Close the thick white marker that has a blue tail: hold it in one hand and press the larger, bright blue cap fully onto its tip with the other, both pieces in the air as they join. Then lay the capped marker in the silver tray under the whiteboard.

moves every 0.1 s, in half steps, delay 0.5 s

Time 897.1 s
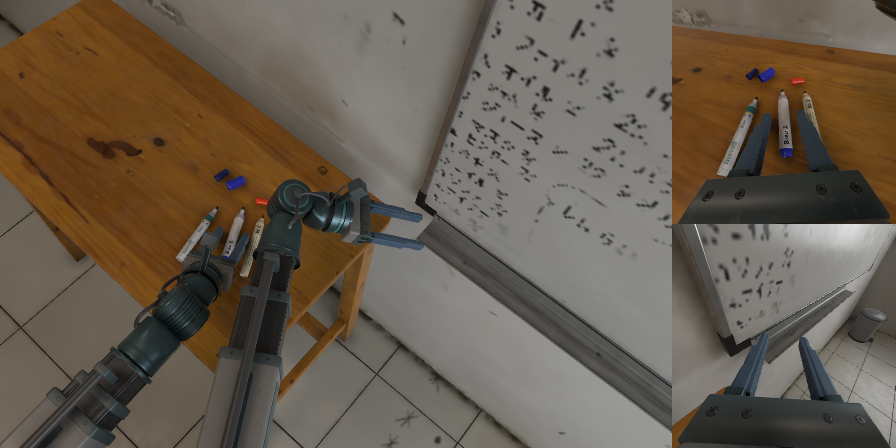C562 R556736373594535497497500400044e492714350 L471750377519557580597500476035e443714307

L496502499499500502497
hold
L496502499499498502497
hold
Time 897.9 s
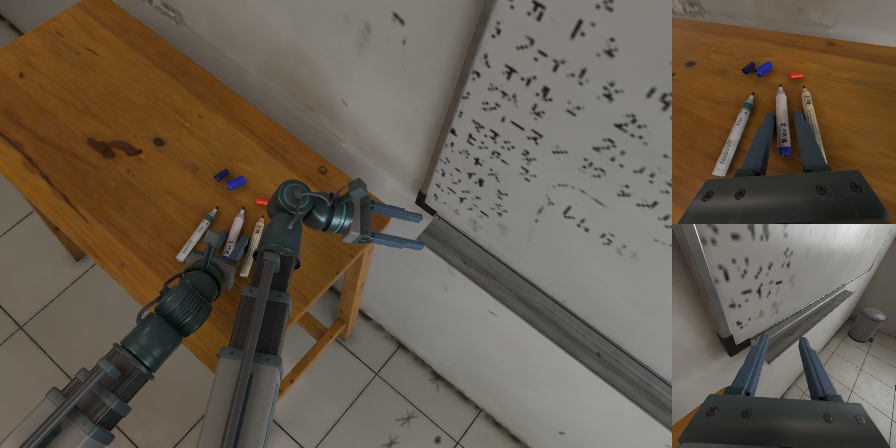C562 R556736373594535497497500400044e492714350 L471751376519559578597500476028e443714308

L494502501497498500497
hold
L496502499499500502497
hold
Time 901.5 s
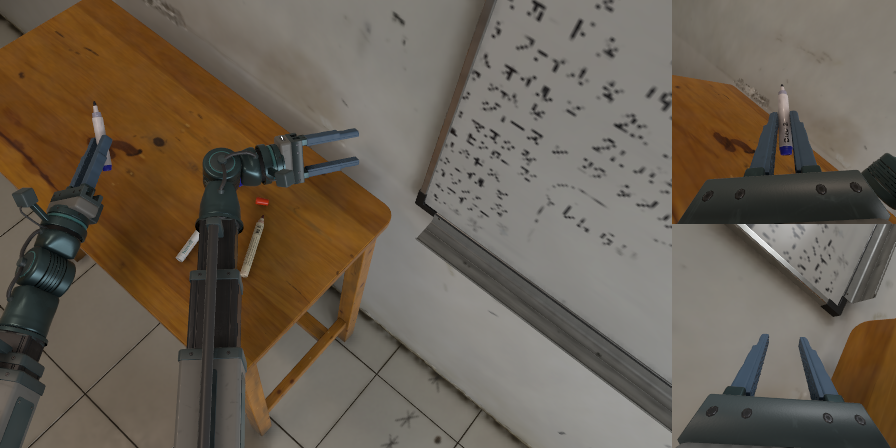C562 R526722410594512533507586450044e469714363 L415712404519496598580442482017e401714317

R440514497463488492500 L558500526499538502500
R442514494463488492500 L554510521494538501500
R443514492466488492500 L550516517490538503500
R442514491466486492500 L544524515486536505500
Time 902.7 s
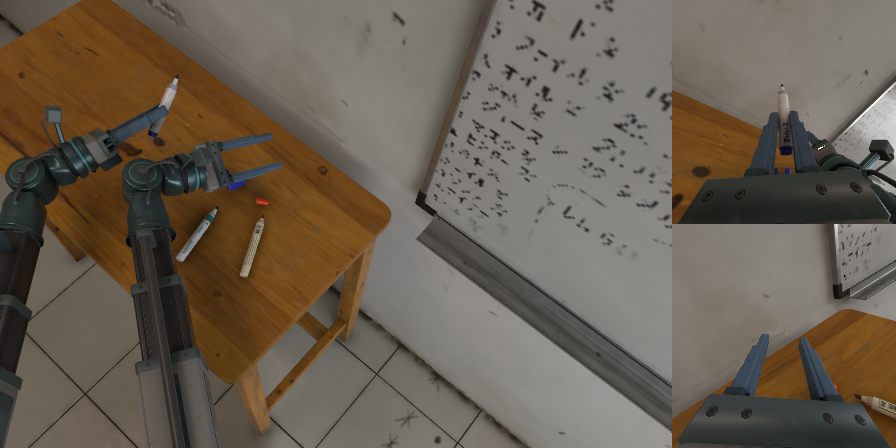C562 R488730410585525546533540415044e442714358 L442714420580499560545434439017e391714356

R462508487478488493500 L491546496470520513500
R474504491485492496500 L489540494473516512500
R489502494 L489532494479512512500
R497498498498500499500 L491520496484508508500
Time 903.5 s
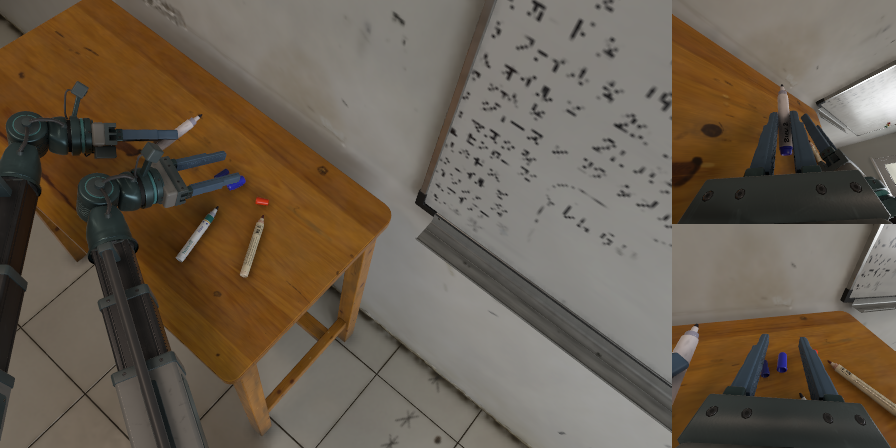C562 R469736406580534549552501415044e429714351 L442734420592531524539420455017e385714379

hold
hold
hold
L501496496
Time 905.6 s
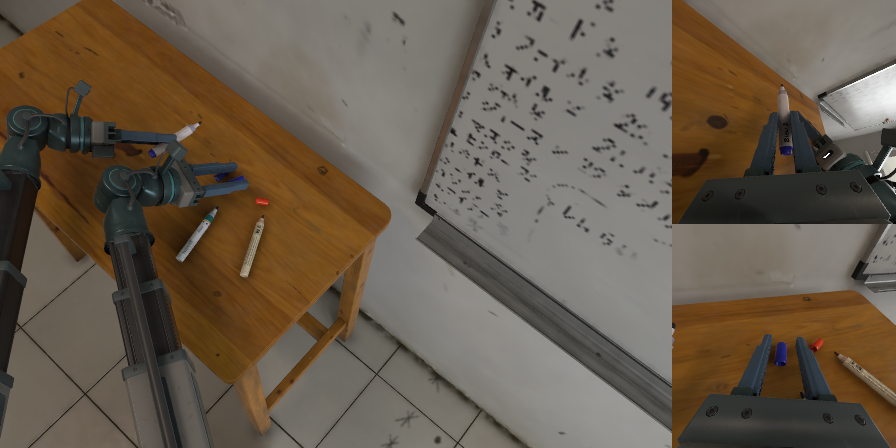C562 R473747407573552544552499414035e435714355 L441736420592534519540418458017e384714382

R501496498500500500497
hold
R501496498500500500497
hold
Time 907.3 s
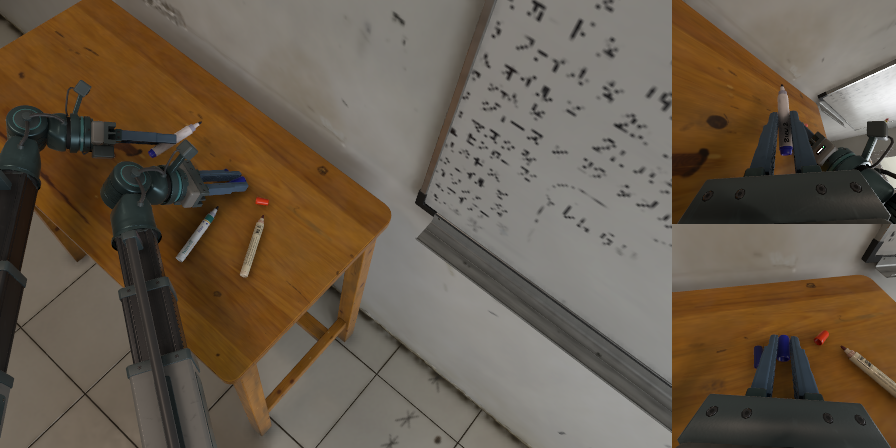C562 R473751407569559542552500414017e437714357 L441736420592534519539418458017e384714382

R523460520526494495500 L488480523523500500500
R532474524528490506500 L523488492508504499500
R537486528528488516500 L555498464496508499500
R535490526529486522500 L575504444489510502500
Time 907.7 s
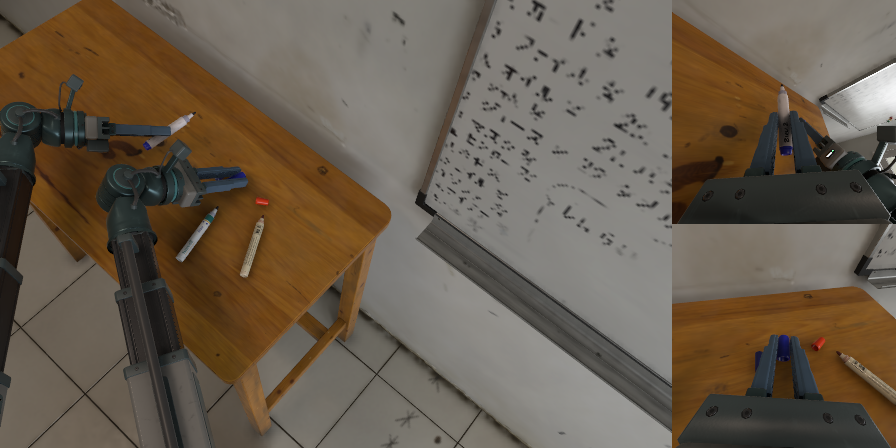C562 R473746407574550545552501414017e435714355 L438734424592531523539423450017e381714384

R530490523528486523500 L580508433486510502500
R527490518526486525500 L581508426483510502500
R524492515525484526500 L579508424482510504500
R520492510522484527500 L572508427483510502500
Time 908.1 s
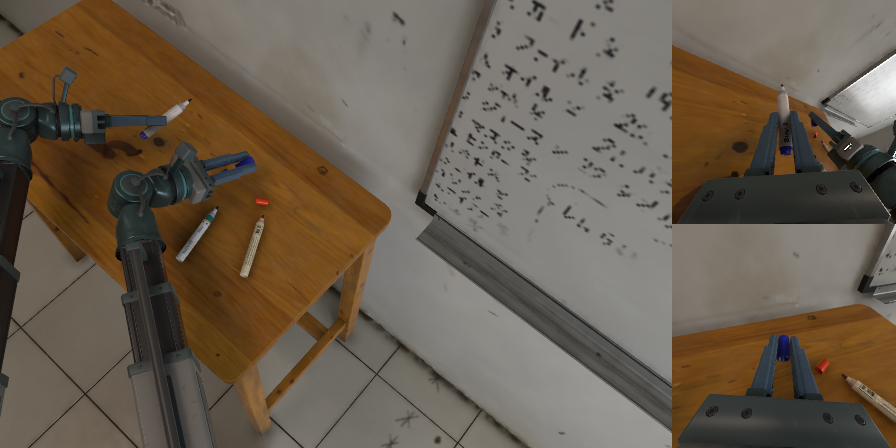C562 R479739412572540557556516419017e439714352 L439732427593527525537428441017e380714386

R516492505521486528500 L561508436485510504500
R512492501520486530500 L543504452490508503500
R510490497518484529500 L524502471494504501500
R505492494517486530500 L512500481
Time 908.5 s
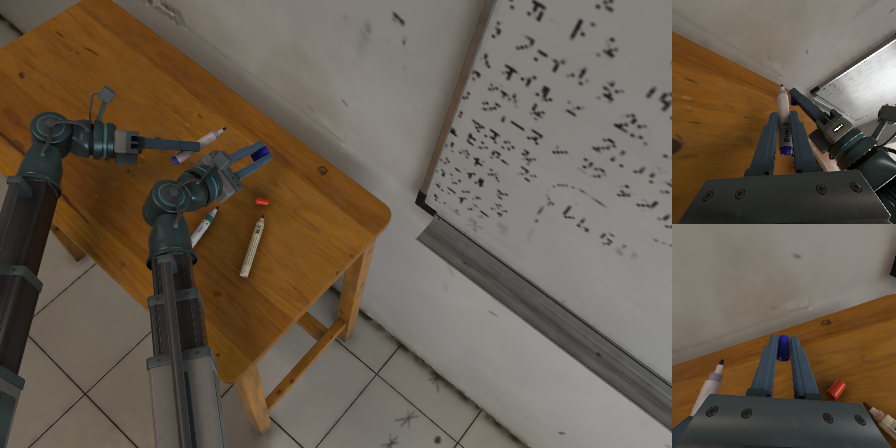C562 R485738417558538572559542431017e452714348 L456734412594531515534423446017e393714379

R503492490514486531500 L502498494500502500500
R503492490511488526500
R503492490508492519500 L500498500500500500500
R500494493504496511500
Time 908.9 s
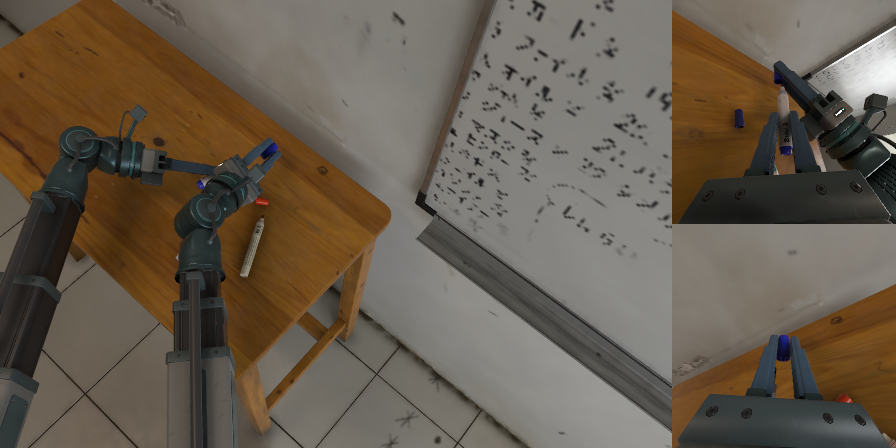C562 R488737418541536584554564446017e463714341 L467736401594534506532419452017e404714372

R498496496502498504500
L498496499
hold
hold
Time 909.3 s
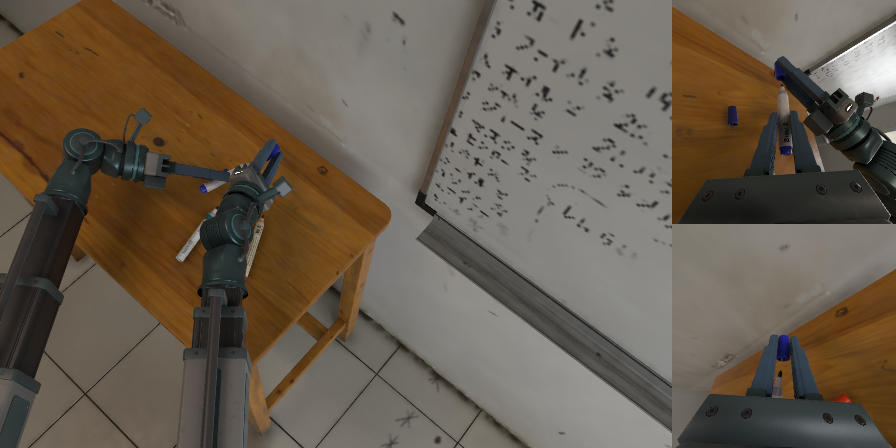C562 R489736416526535590544579457017e473714335 L468736399594534505532418452017e405714371

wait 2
R497498498499502502491 L500498497500500500492
R494500495499504502491 L500498497500500500492
R492498494499504502491 L500496497500500500492
R489498494500504500500
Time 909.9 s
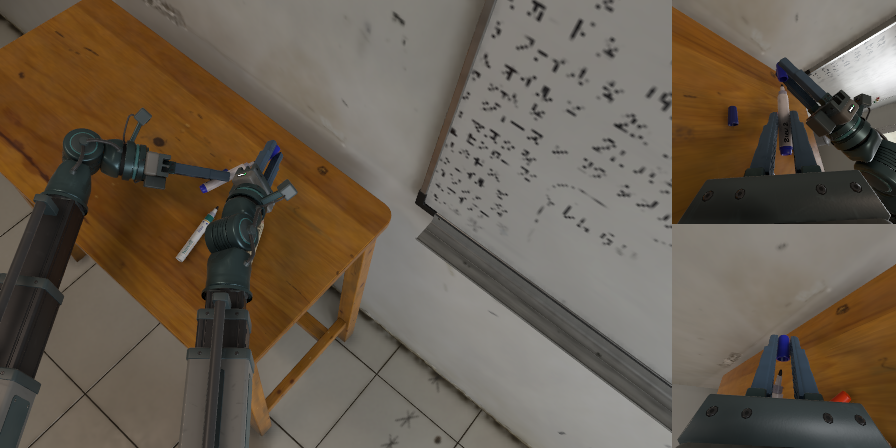C562 R489736416523534591542581459017e474714334 L468736400594534505532418452017e405714371

R484498491
R480498487
R479498484
R482496487
R487496490
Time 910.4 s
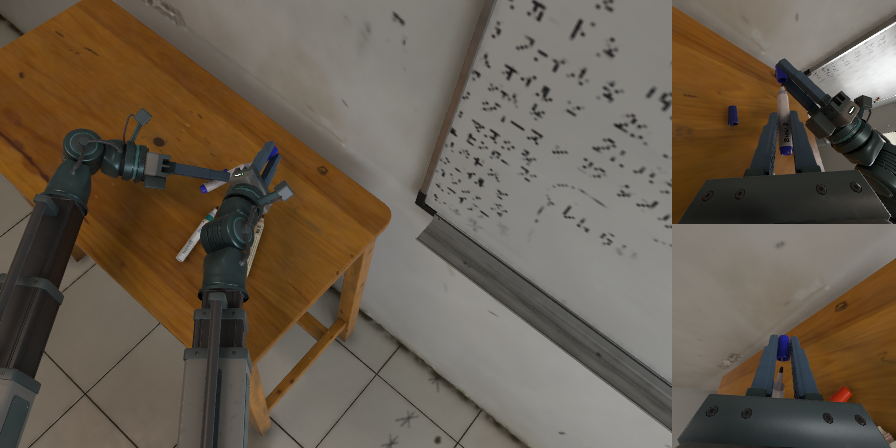C562 R488736416525535590541581457017e473714334 L468736399594534505532418452017e406714371

R490498493
R492498494
R494498495500500503500
R498494496502500504500
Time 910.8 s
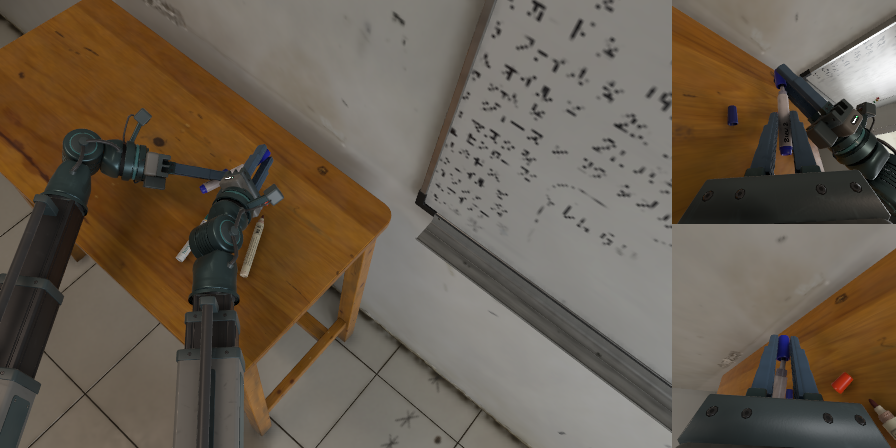C562 R485736414526535590540581457016e469714332 L468736399594534505532418453016e405714371

R500492497503500502500
R501498496498500499500
R501504496495500494500 L500500500
R501500496498500499500
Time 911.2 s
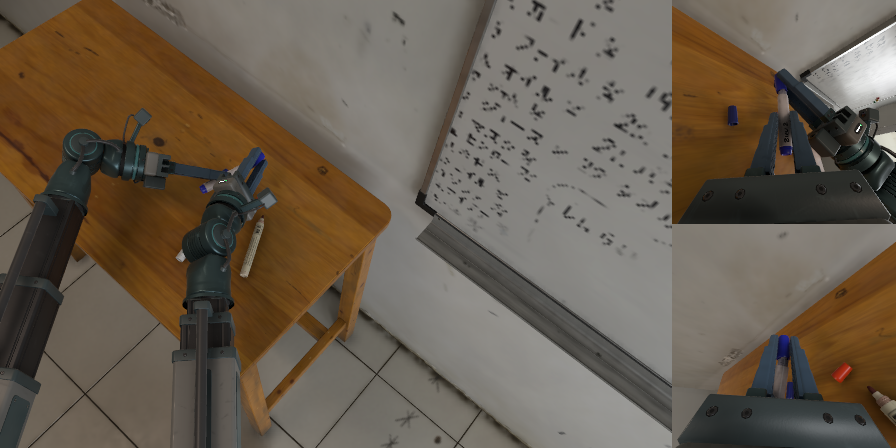C562 R482736412526535590540581457016e467714330 L468736399594534505533418453016e405714371

R501492496504500505500
R502494494502500501500
R502500494498500496500
R502500494498502499500
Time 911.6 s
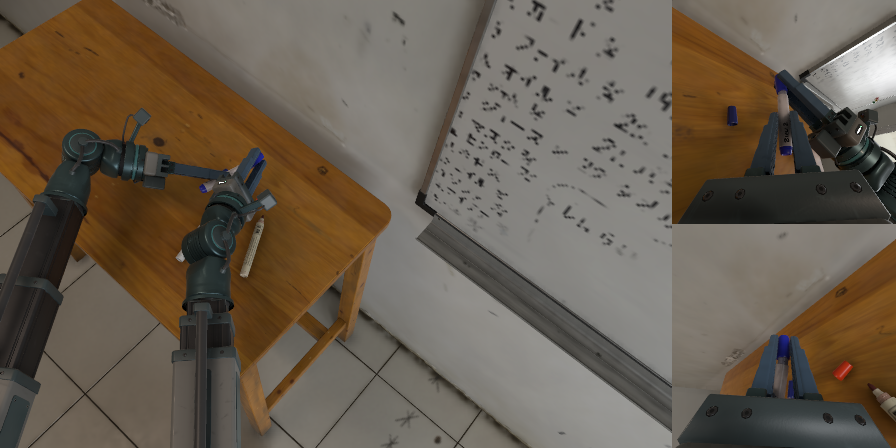C562 R482736412526535590540581457016e467714330 L468736399594534505532418452016e405714371

R500498493500506500500
R499496494500512500500
R499498494500516500500
R499498494500522500500
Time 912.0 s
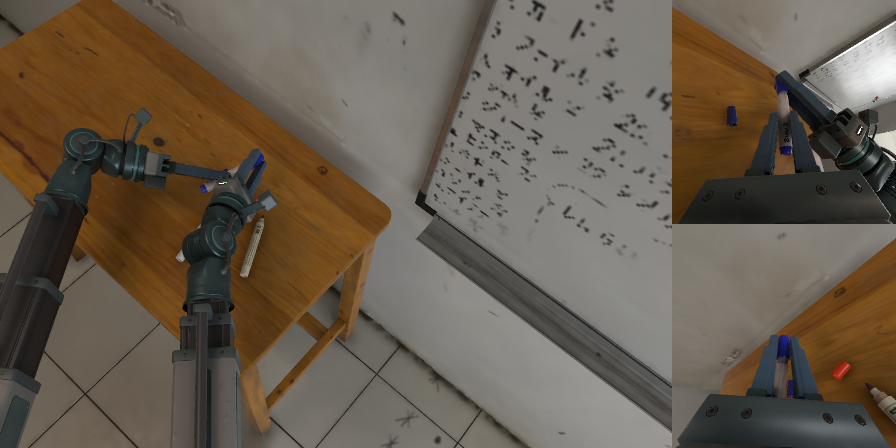C562 R482736411526535590540581457016e468714329 L468736399594534504532418452016e406714372

R500498493500524500500
R499496494500514500500
hold
hold
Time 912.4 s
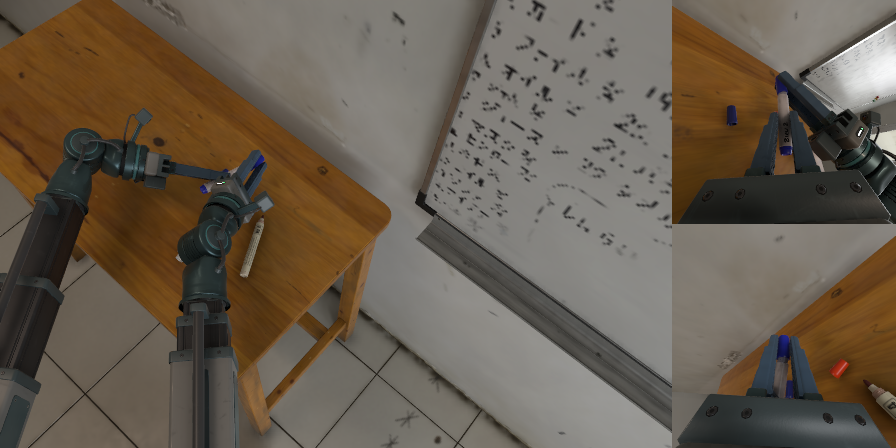C562 R482737411530535589538581455016e466714330 L468736399594534504532418452016e406714372

R500498497500500500500
hold
R494496495
R489496492
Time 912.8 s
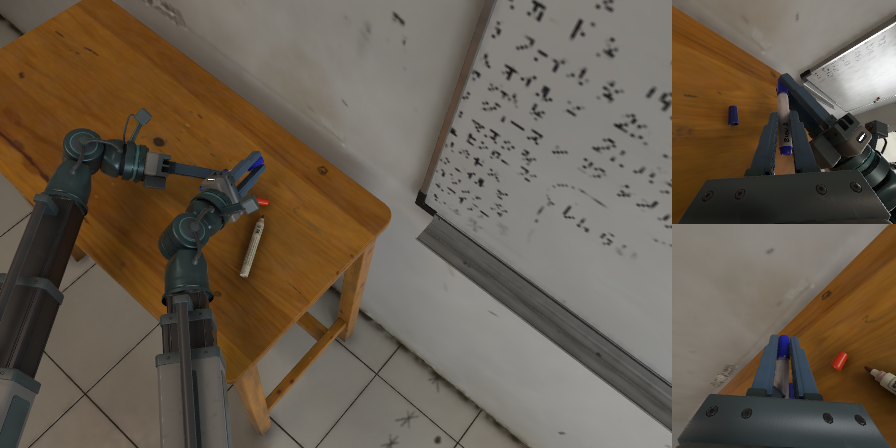C562 R482736410542535583531581450016e459714333 L468736400594534505533418453016e406714372

R484496488
R481498486
R479498484
R476498485
R478498486
R478498486
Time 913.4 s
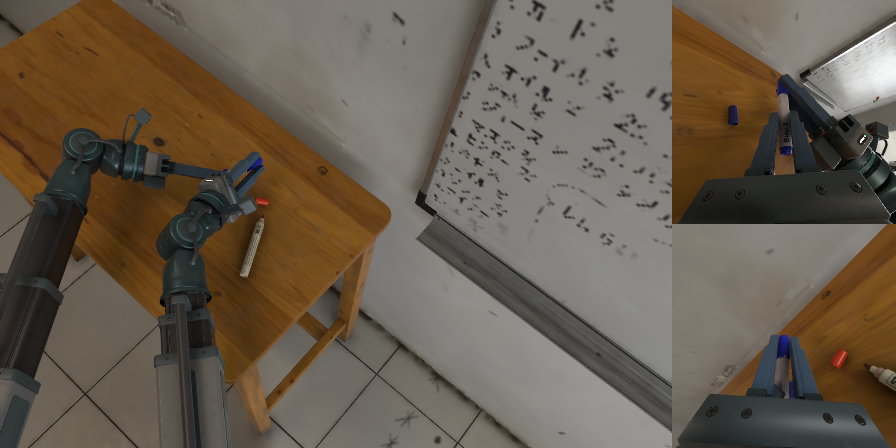C562 R482736409543535583531581450016e459714332 L468736399594534505532418452016e405714371

hold
hold
hold
R490498493
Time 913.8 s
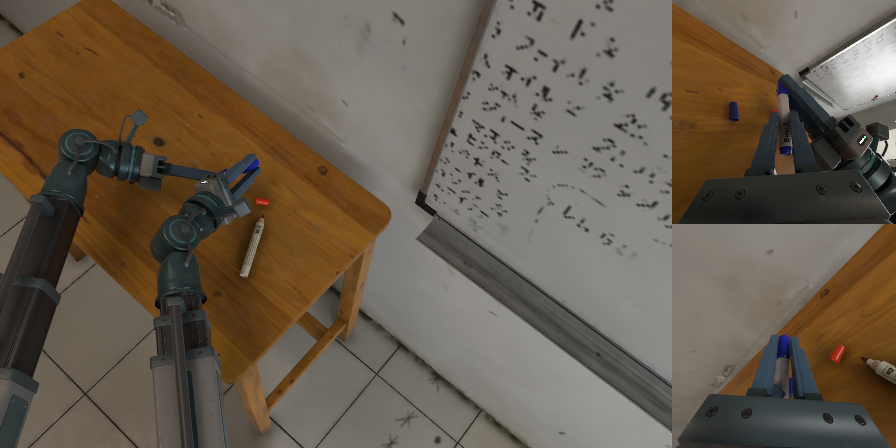C562 R480736408544535583531581450016e457714331 L466736398594534504532418452016e404714371

R498498499
R504498501
R508498503
R508498503
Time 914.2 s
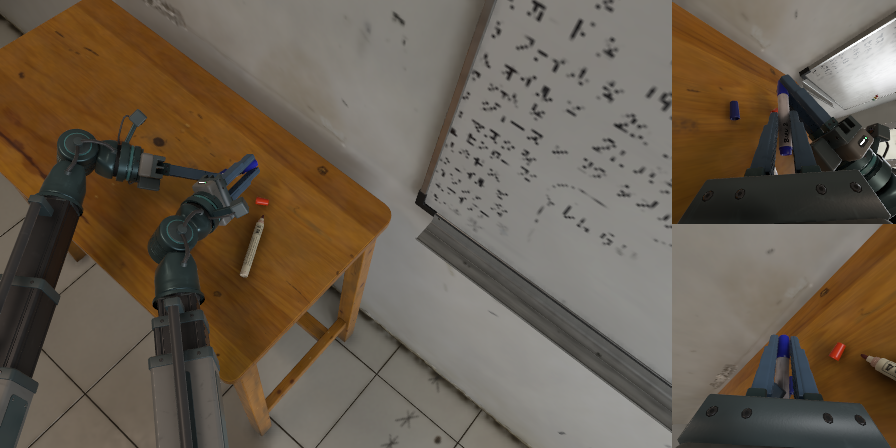C562 R479736408544535583531581449016e456714331 L466736398594534504532418452016e404714371

R506498502
R504498501
hold
hold
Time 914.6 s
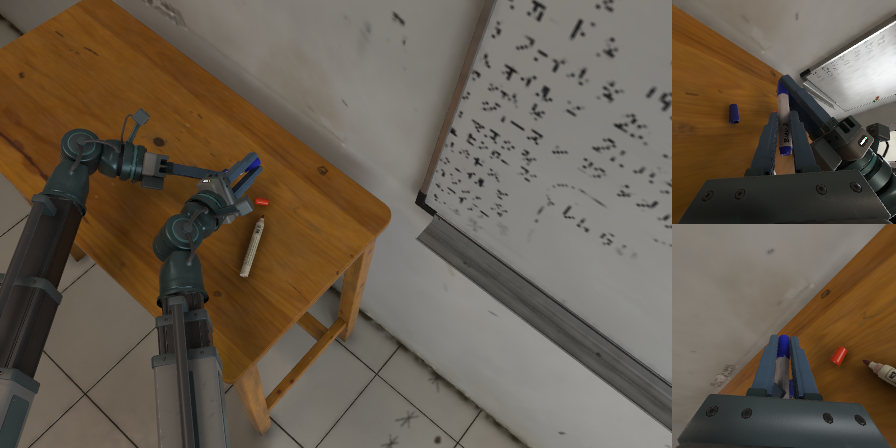C562 R481736409543535583531581450016e458714332 L467736399594534505532418452016e405714371

R503498500500500500517 L498496496500500500507
hold
hold
hold
hold
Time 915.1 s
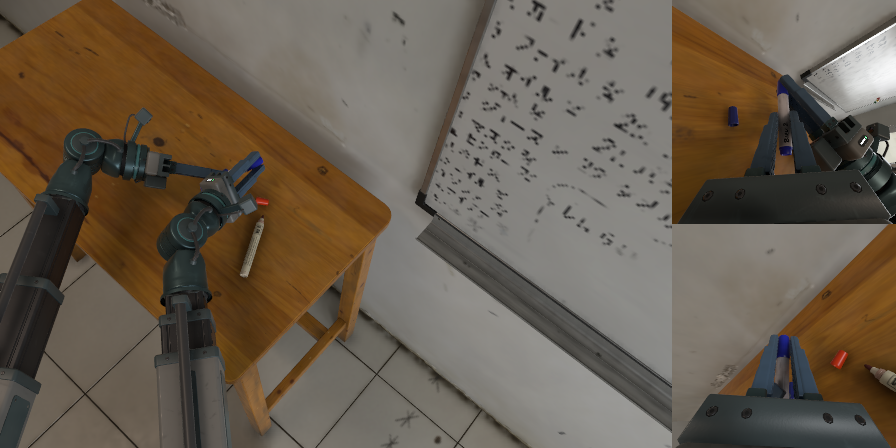C562 R482736410543535583531581450016e459714332 L468736400594535505533418453016e406714372

hold
L498496499
R501494496
R503490492503500500500
R515482484507502498500
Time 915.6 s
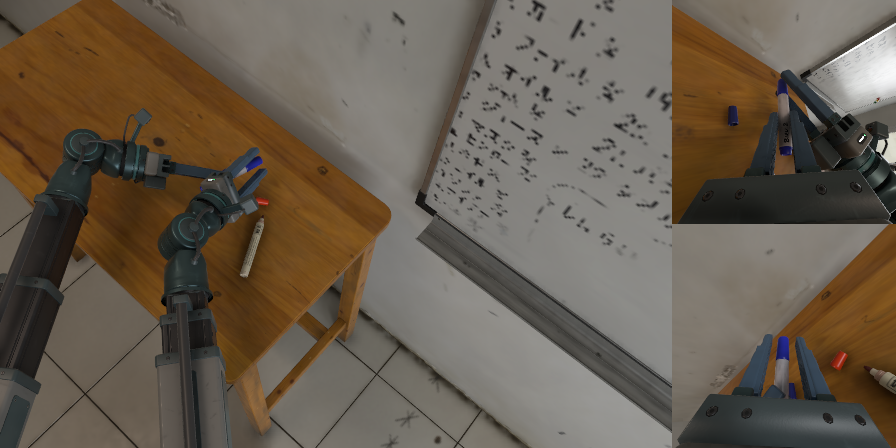C562 R482737410543535583531581450033e459714332 L468736399594535505533418453017e406714371

R526476475509502494500 L502496497
R546476472509504494500 L510498497504502501500
R565478474508510496500 L521498498512506501500
R581486478506514499500 L540500500520510503500
R590492483503516500500 L558502499528512503500
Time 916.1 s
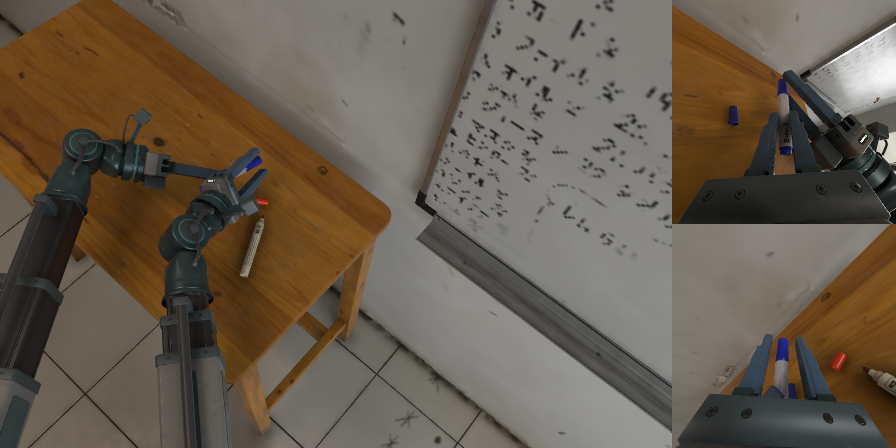C562 R483736409543534584532581451033e460714332 L468736400594534505533418453017e405714371

R595496484501518498500 L571502496532514504500
R596496479500518500500 L575500494533514502500
R594496475500518500500 L575500494535514504500
R592496471500518500500 L574502491535516504500
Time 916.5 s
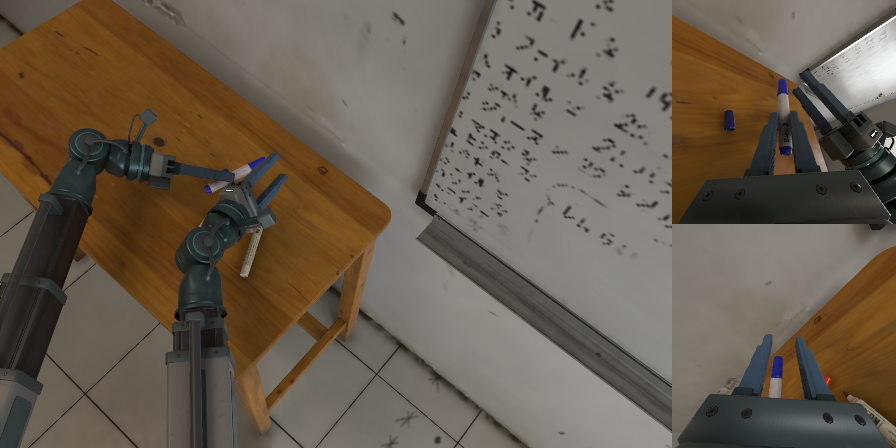C562 R494732403548527583532583454033e465714326 L471736400594535504532421447017e407714372

R590496470500518500500 L574502488535516504500
R590496467500518500500 L575500486535516504500
R590496463500518500500 L575500484534516501500
R588496459500518500500 L575500484534516501500
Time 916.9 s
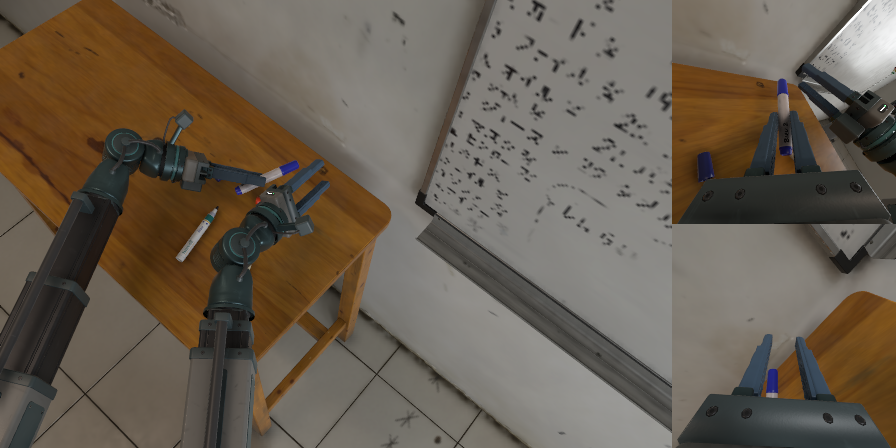C562 R515731400558527577526583451033e476714326 L486737399593536503527437427017e420714373

R587496458500518500500 L574500481534516501500
R584496455500518500500 L574500478534516501500
R583496452500520500500 L575500476534516501500
R583496450500520500500 L576498475534516501500
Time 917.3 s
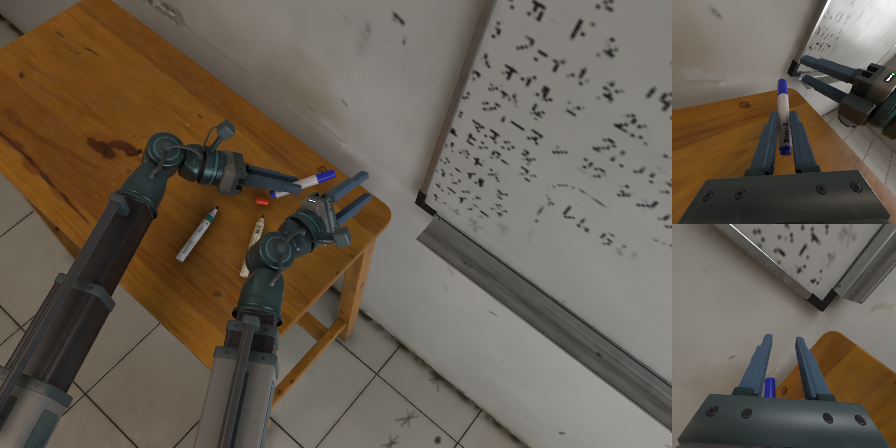C562 R534731393568527569519583448033e486714325 L503738397592538502519459411017e434714372

R580494447498518499500 L573498472534516501500
R578494443498518499500 L572498471534516501500
R576496442500518500500 L573498470534518501500
R574496441500518500500 L574498468534518501500
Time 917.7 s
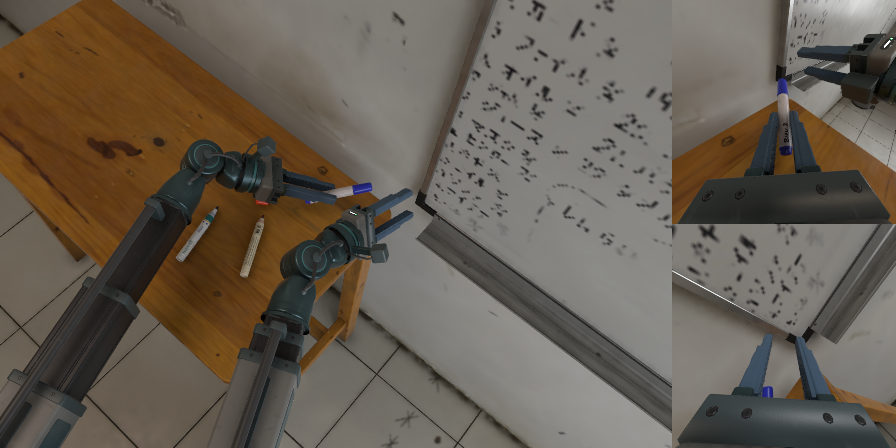C562 R553731384576527559512583446033e497714323 L519739393592539500507484402017e448714370

R572496437500518500500 L574496465536516499500
R569494434500518500500 L570496463534516498500
R569494432500518500500 L570496460534518498500
R566496429500518500500 L570496460534518498500
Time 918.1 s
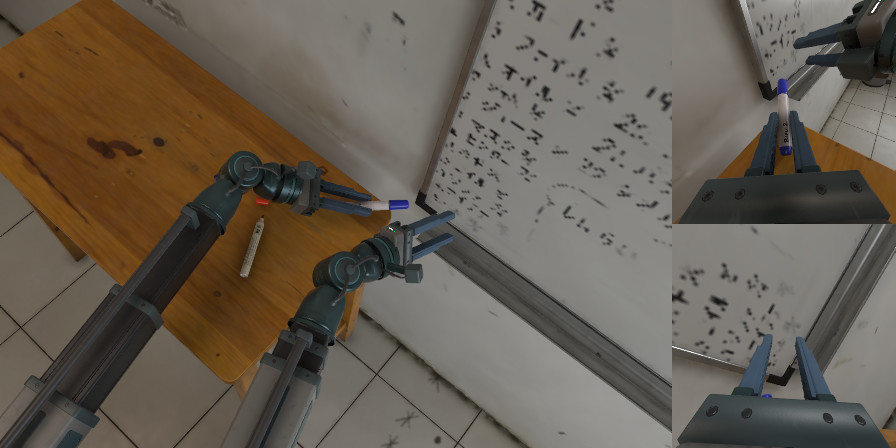C562 R571731373583527548505583445033e507714320 L536740387592540499495509401017e463714366

R564496428500518500500 L570496457534516498500
R561496426500518500500 L569496454534516498500
R558494423500518500500 L569496454534516498500
R556494422500518500500 L568496453534516498500
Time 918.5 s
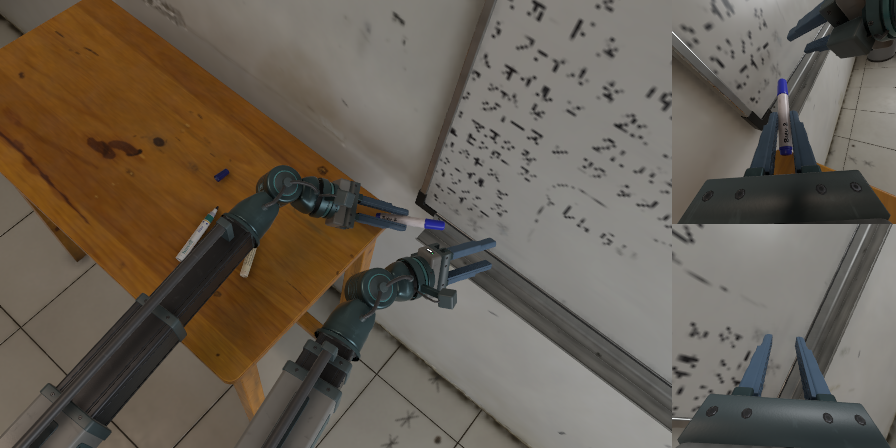C562 R587731359589527537498583445033e516714315 L552740379592540498483534408017e477714362

R554496421500518500500 L560494453530516497500
R549496422500518500500 L550494460525514496500
R539496432500516500500 L532494474517508498500
R530494447500512500500 L516496485510504500500
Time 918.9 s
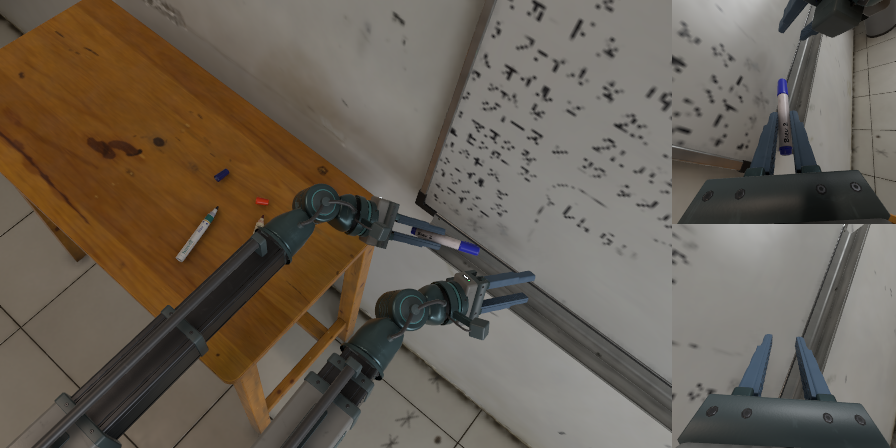C562 R601732344593527526491583445033e525714309 L567740370592540497472557422017e491714355

R517494468 L505496494
R506496485500504500500
R500496493 L498496499500500500500
hold
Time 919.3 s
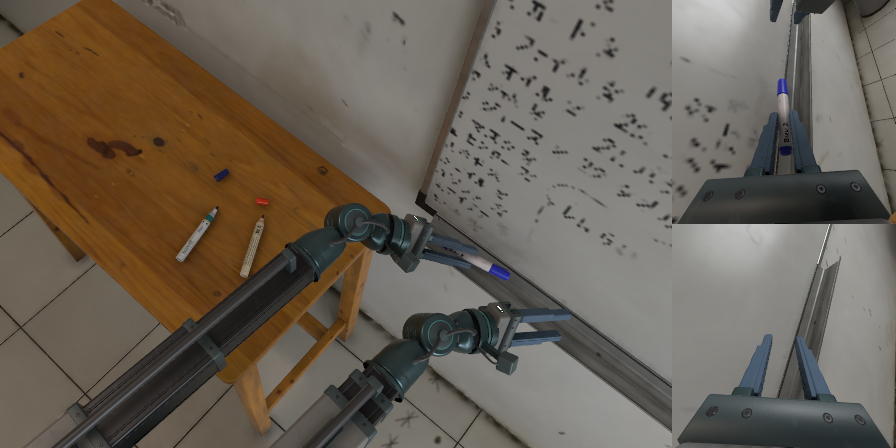C562 R612731327595527514484583447033e533714302 L580739361592540495466572439017e503714348

hold
hold
hold
hold
